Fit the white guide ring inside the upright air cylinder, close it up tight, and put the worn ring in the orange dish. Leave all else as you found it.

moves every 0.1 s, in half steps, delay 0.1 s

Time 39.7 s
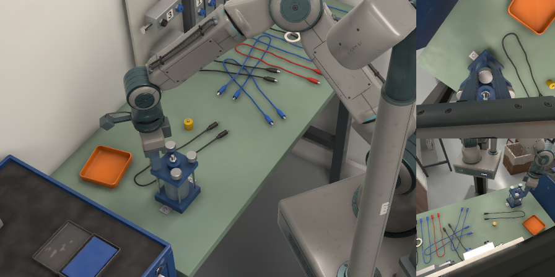C547 R454796512500600501455500589024e531698524

R502500499498384501500e506526546
R502500499497384499500
R502500499497384499500
R500498500498384501500
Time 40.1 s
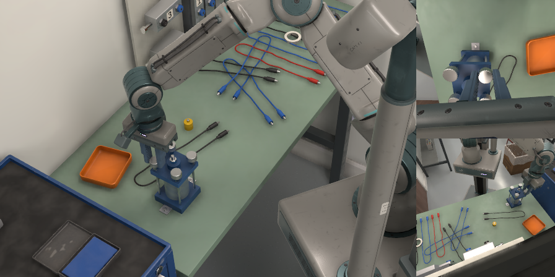C547 R455796512500600500404500529024e532703533

R500498500500384500500
R502496499500384500500
R502496499500384500500e502536537
R502496499498384501500
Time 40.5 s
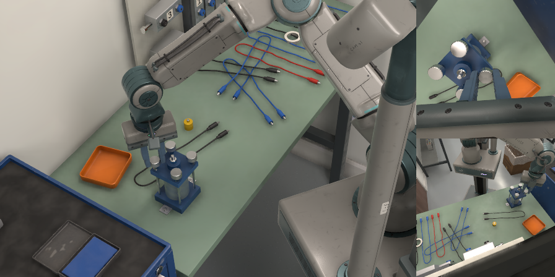C547 R454796512500600500413500450024e533709540

R500498500498392501500
R500498500500428500500
R500500500500470500500
hold
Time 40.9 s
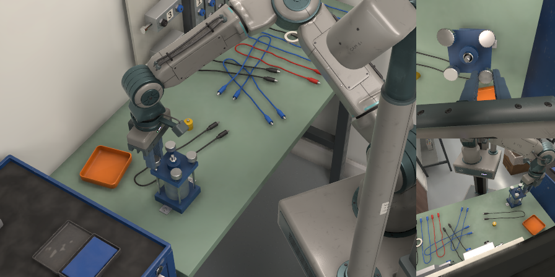C547 R454796512500600500458500409024e533714544

hold
hold
R504472505500518500500
R510448511500536500500
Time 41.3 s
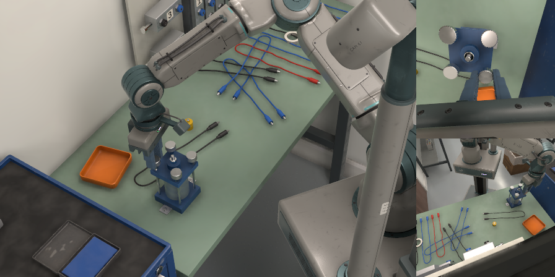C547 R455794512500600500455500411024e534713543

R527436529500556500500
R546448549500572500500
R563474572499590498500e573450501
R574502582499600498500e574458502
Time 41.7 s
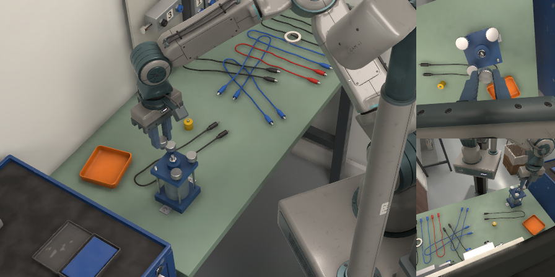C547 R463784521499600500419499442024e545702542

R575534584501608497500e564466500
R571560579502614499500
R561584568502616499500
R552602557500616500500
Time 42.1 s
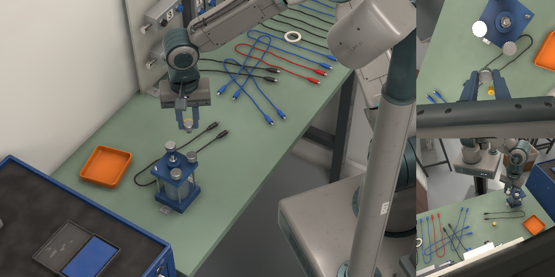C547 R477795537500600500401500516024e555697542

R538614542499612498500
R526618527502606499500
R513604514502584499500
R507584506502558499500e460532508
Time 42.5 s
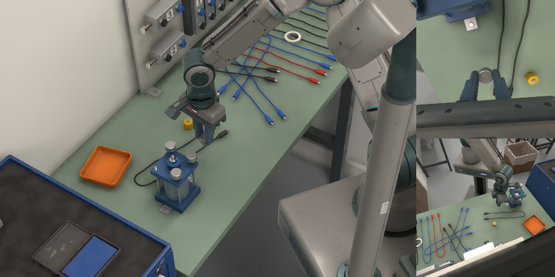C547 R483818544500600500437500577024e548701542

R501554502500530500500
R500532500
R500512500
hold
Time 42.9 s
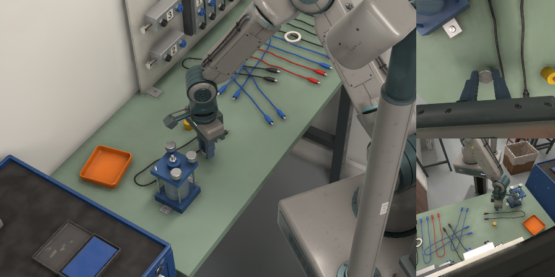C547 R483826544500600500447500585024e544705544

hold
R500500500
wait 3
R500500500500500500516
hold
hold
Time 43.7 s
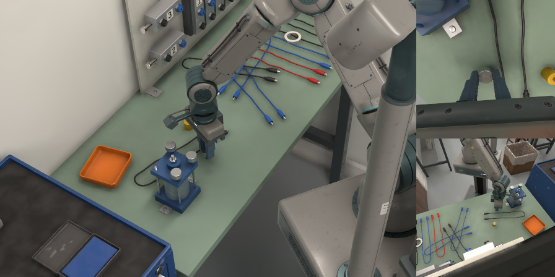C547 R483826544500600500447500585040e544705544

hold
R500492500500506500500
R501470497500518500500
R498448492500542500500
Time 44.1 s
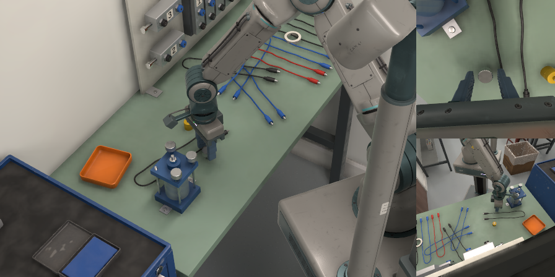C547 R483824544500600500452500588040e545703543

R497434484500574500500
R494430478502600499500
R494430474502610499500
R493434472500612500500
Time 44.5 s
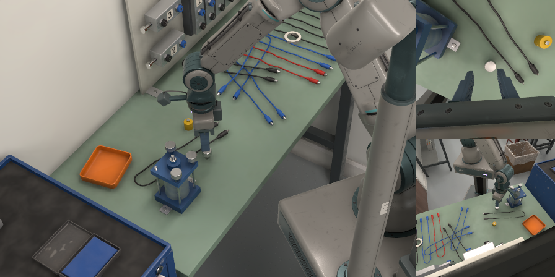C547 R482810540500600501512499599040e546692530

R493436472499612498500
R491438471499612498500
R490440469500612500500e508468443
R493440470500612500500e510472447
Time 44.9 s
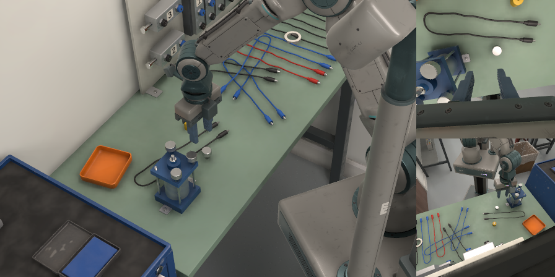C547 R480797534500600500579500562040e547685517

R493442470500612500500e510474447
R491442467500612500500e508476447
R489444463502612499500
R490448460501612497500
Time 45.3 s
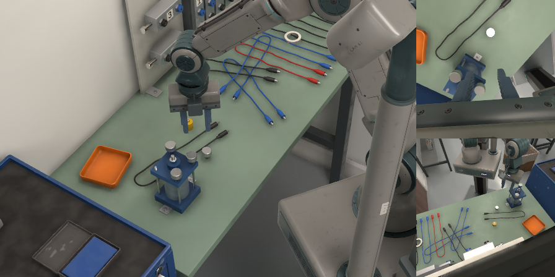C547 R478786527500600500599500488040e550679507

R487458455500608500500
R487478453500606500500
R489510459500602500500
R492542469500600500500
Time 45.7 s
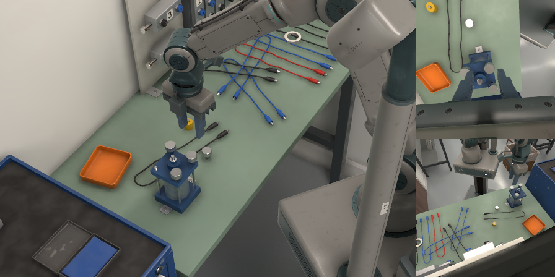C547 R476781518500600500565500424040e549678499

R496566482500604500500
R499570489500596500500
R501564497500564500500
R500548500500532500500
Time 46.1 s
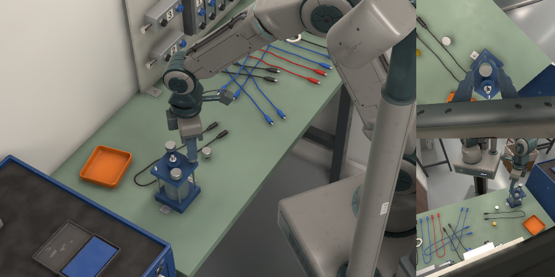C547 R475794515500600500509500400040e542681498

R501526502
hold
hold
hold
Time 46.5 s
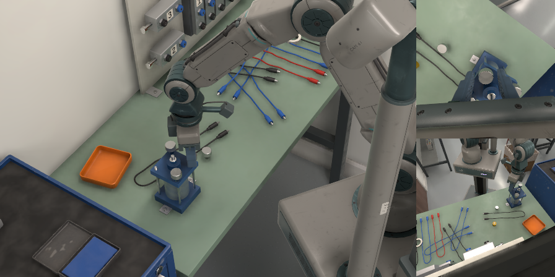C547 R475797516500600500504500400040e540682498

R500500500500450500460
R500500500500400500500
R500500500500374500500e511504532
R500500500500372500500
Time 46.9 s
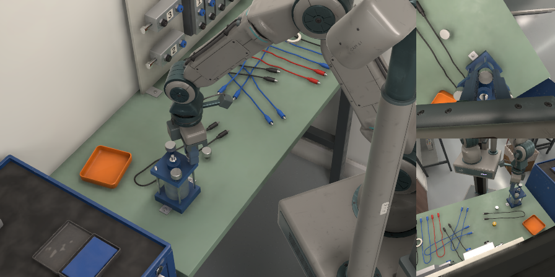C547 R475797516500600500555500417023e541682502

R500498500498372501500
R500498500498372501500
R502498499498372501500
R502498499498372501500
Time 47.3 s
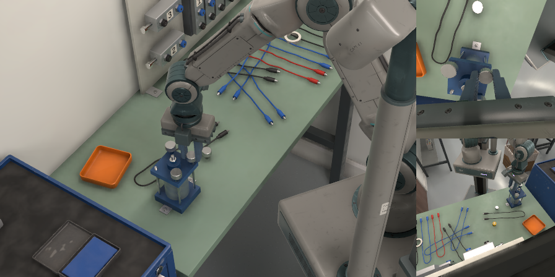C547 R475797516500600500600500491023e543683508

R502498499498372501500e510508540
R502498499498372501500
R502498499498372501500
R502498499498372501500
